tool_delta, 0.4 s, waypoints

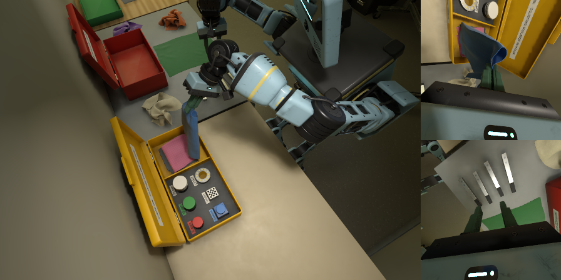R -19 649 806, 1 100 -1, -98 1 -21, 40. L -95 582 440, -54 79 -30, -70 -61 -36, 2. Base. Camera 1651, -4 87 49, 100 5 0

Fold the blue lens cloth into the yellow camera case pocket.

R500500500 L499505525500500500498 B500500500
